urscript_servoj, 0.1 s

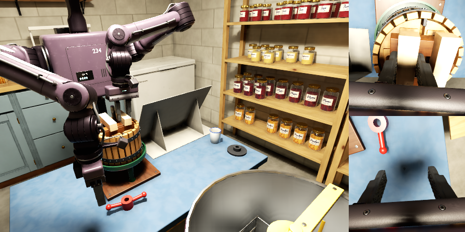R joints 109 23 -128 84 -61 21 -108, 549 -152 153, 0 0 -100, 98 -20 -1, 64. L joints 118 25 -102 124 -71 20 11, 350 26 267, 0 -9 -100, 0 -100 9, 27. Torso joints 673. Base. Camera 1048 -224 584, -75 52 -41, 59 81 -5
servoj([1.9016, 0.3932, -2.2307, 1.4626, -1.0712, 0.3594, -1.8841]) # right
rq_move(107) # right
servoj([2.0653, 0.4430, -1.7753, 2.1692, -1.2327, 0.3538, 0.1873]) # left
rq_move(192) # left
set_torso([0.673])
set_base([0.000, 0.000, 0.0000])

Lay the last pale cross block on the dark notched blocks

servoj([1.9024, 0.3933, -2.2302, 1.4637, -1.0718, 0.3595, -1.8835]) # right
servoj([2.1208, 0.3575, -1.8254, 2.1343, -1.2259, 0.3949, 0.2125]) # left
rq_move(255) # left
set_base([0.000, 0.000, -0.0003])
